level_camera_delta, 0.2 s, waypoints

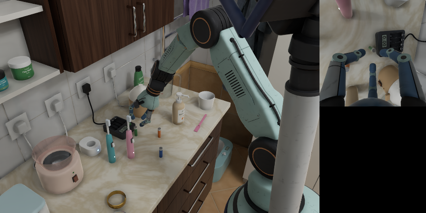R -89 714 941, -39 92 1, -39 -17 91, 40, tips 0 -28 147, 24 14 147, -24 14 147. Camera 814, 0 57 82, 100 0 0

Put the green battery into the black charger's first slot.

R491521502502501499501t500499500i500500500m500500500
